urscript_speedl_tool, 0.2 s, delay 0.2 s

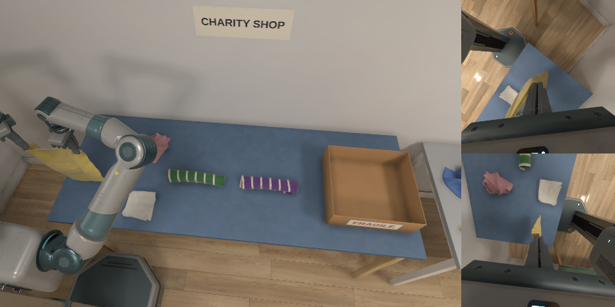R -647 974 631, -14 99 2, -10 1 -99, 2. L -872 972 656, 2 100 0, -64 1 77, 3. Base. Camera 2245, -1 85 53, 100 2 0

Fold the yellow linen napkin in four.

speedl(in_tool([0.002, 0.000, 0.000, 0.00, 0.00, 0.00]), a=5) # right
rq_move(255) # right
speedl(in_tool([-0.002, -0.001, 0.000, 0.00, 0.00, 0.00]), a=5) # left
rq_move(249) # left
set_base([0.000, 0.000, 0.00])
